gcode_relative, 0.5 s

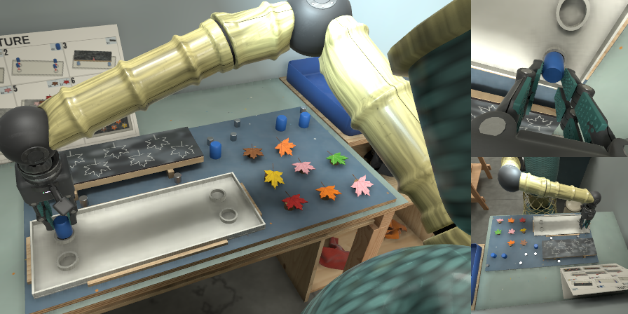R 644 276 77, 27 0 -96, 5 100 1, 28. Camera 26 230 649, 69 -37 -62, -44 -89 4

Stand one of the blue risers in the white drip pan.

G91 G1 X1.0 Y1.0 Z-9.1 A0.0 B0.0 C0.0 S20.7
